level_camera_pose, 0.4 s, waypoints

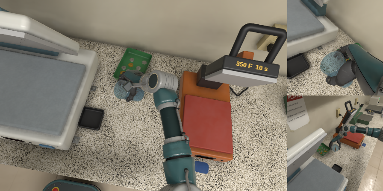R -25 652 345, -33 93 -15, -39 1 92, 64, tips 15 9 125, 21 87 126, 4 89 125, -12 89 121, -27 86 110. Camera 798, 7 89 45, 100 -7 0
R494663336467593485461501592064t500500500i500500500m500500500r500500500l500500500

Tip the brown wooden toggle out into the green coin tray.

R506667363498600498468501595050t501519498i500488500m500493500r500498500
